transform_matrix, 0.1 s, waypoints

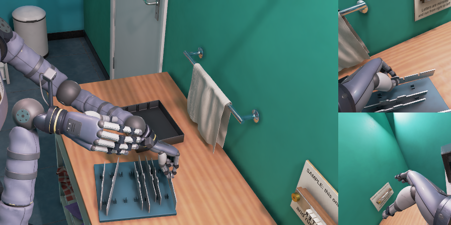R 498 -332 536, 88 35 -33, 45 -85 29, 96, tips 15 -12 123, 21 106 124, 4 106 125, -13 107 122, -28 104 102. L 671 -26 77, 13 -33 -93, -97 -24 -5, 0, tips 15 -41 124, 16 -53 125, 6 -44 67, -10 -40 59, -21 -40 53. Base. Camera 476 -1192 1227, 11 79 -60, 99 -8 8
right matrix: 0.182 0.445 0.877 0.498 0.406 -0.846 0.346 -0.332 0.896 0.293 -0.335 0.536; gripper: 0.096; thumb: 0.015 -0.012 0.123; index: 0.021 0.106 0.124; middle: 0.004 0.106 0.125; ring: -0.013 0.107 0.122; little: -0.028 0.104 0.102
left matrix: 0.211 -0.969 0.130 0.671 -0.910 -0.243 -0.335 -0.026 0.356 -0.047 -0.933 0.077; gripper: 0.000; thumb: 0.015 -0.041 0.124; index: 0.016 -0.053 0.125; middle: 0.006 -0.044 0.067; ring: -0.010 -0.040 0.059; little: -0.021 -0.040 0.053
base: 0.000 0.000 0.000

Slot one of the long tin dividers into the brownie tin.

right matrix: 0.182 0.445 0.877 0.497 0.406 -0.846 0.346 -0.333 0.896 0.293 -0.335 0.536
left matrix: 0.212 -0.969 0.129 0.671 -0.910 -0.243 -0.336 -0.019 0.356 -0.046 -0.933 0.116; thumb: 0.016 -0.051 0.121; index: 0.018 -0.043 0.122; middle: 0.006 -0.044 0.064; ring: -0.010 -0.040 0.058; little: -0.021 -0.041 0.052
base: 0.000 0.000 0.001
